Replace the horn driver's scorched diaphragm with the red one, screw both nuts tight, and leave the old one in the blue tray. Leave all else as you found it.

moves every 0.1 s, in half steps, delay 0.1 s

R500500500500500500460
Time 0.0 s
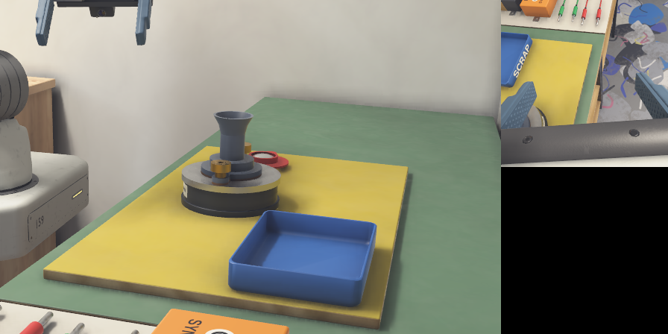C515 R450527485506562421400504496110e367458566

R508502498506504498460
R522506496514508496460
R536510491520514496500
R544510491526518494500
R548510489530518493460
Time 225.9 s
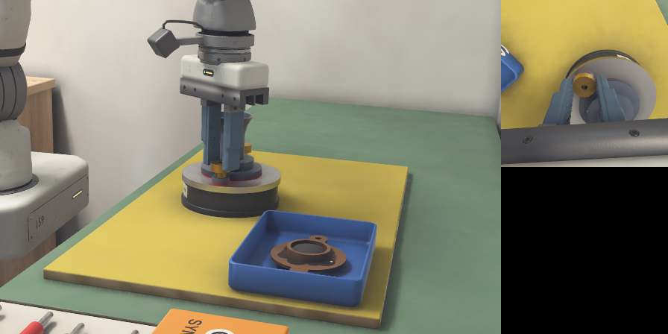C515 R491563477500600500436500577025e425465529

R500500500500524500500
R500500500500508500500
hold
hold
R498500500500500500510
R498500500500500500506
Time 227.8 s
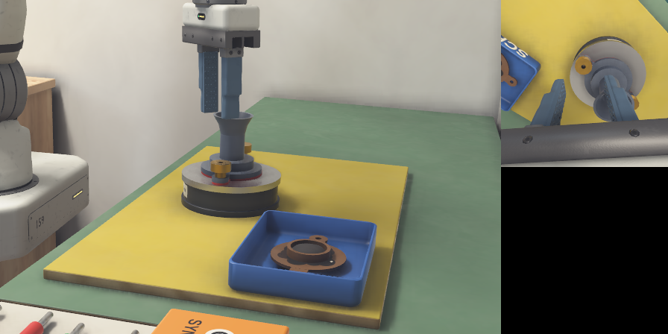C515 R490545478505600496448506585047e418461534

R466462519476500474500
R466470521476500474500
R464470521478500474500
R464472519478500474500
R466474519478500474500
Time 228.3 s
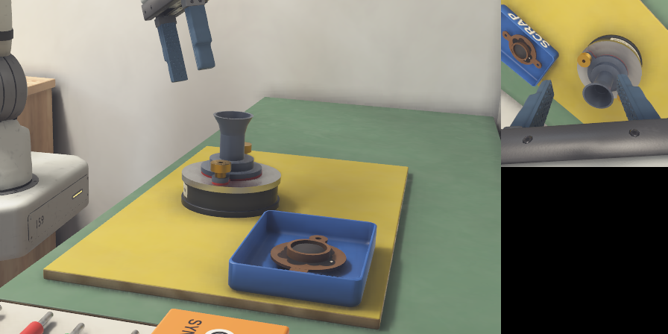C515 R481535483528593474454536581070e396455551

R470476519478500476500
R474478516482500480500
R484488508490500490500
hold
R502500498500500500500
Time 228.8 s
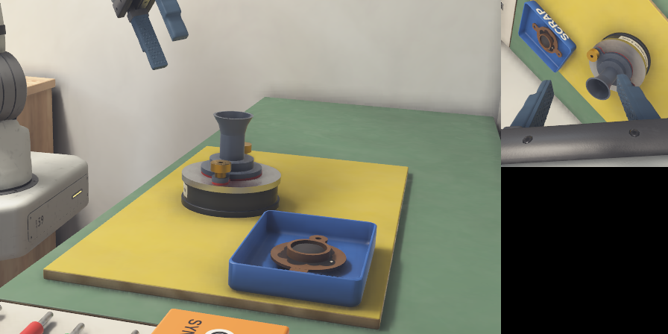C515 R474530487542582461461555574070e379456564

hold
hold
hold
hold
hold
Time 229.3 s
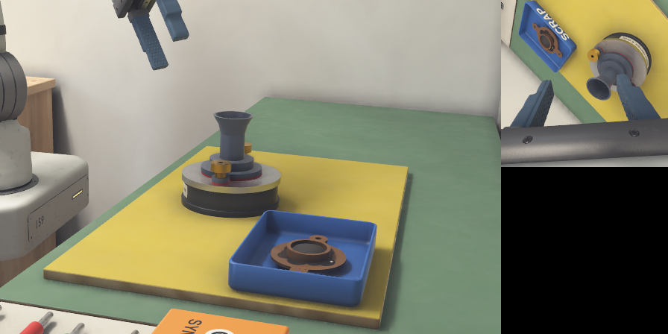C515 R474530487542582461461555574070e379456565

hold
hold
hold
hold
hold
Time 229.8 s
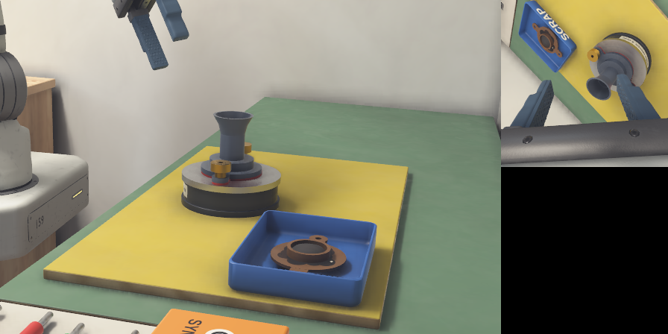C515 R474530487542582461461555574070e379456565

done
